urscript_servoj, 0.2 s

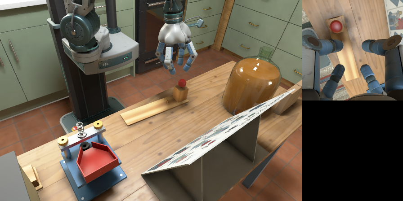R joints 38 -80 3 115 9 52 100, 478 116 940, 21 5 -98, 42 -91 4, 54, tips 0 -37 157, 36 0 157, 0 36 157, -36 0 157. Torso joints 518. Base. Camera 931 -387 1354, -57 49 -66, 62 78 5
servoj([0.6663, -1.3965, 0.0511, 2.0005, 0.1494, 0.9002, 1.7408])
rq_move(169)
set_thumb([0.000, -0.037, 0.157])
set_index([0.036, 0.000, 0.157])
set_middle([0.000, 0.036, 0.157])
set_ring([-0.036, 0.000, 0.157])
set_torso([0.518])
set_base([0.000, 0.000, 0.0000])

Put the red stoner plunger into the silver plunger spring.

servoj([0.5609, -1.2990, 0.2159, 1.8693, 0.0266, 1.0005, 1.6920])
rq_move(170)
set_ring([-0.037, 0.000, 0.157])
set_base([0.000, 0.000, -0.0001])
